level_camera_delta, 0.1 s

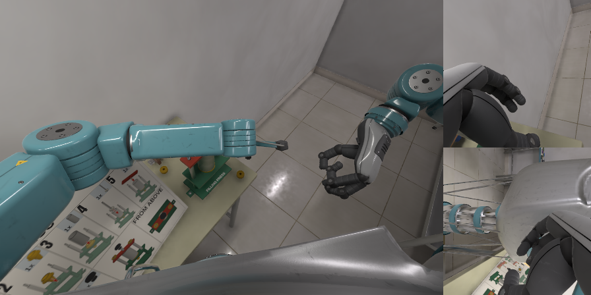R 208 371 184, -66 75 7, -17 -5 -98, 13, tips 17 27 106, 17 67 108, 6 43 74. L 75 476 329, 19 98 2, 8 0 -100, 43, tips 15 -18 124, 24 -75 125, 6 -75 125. Base. Camera 624, 0 82 57, 100 0 0

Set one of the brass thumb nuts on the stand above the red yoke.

R500500500500500500501t499500500i500500500m500500500 L498545490500516510502t500501500i500499500m501499500 B500500500
